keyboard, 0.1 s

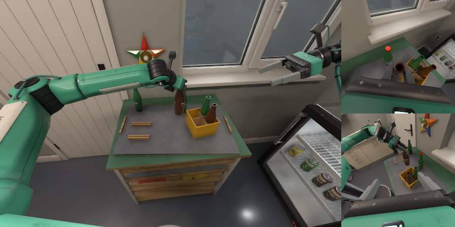R 358 231 454, -86 49 12, 19 11 98, 110. L 52 345 573, 46 63 62, 80 0 -60, 27. Camera 628, 0 68 73, 100 0 0

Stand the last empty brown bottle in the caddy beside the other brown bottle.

L> d19 r7 s13 x27
